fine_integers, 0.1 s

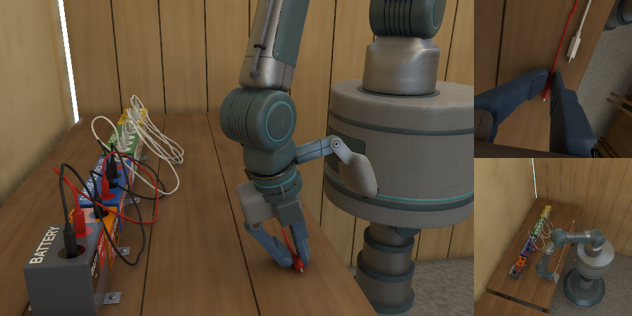R 393 252 794, -32 -9 -94, -93 19 30, 11. Base. Camera 670 762 1160, -31 -89 -34, -95 33 0
39346,25164,79351,18132,-21629,-2017,1138,0,0,0

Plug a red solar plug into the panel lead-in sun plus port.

39509,25086,78727,18123,-21685,-1848,11,2,-4,-2
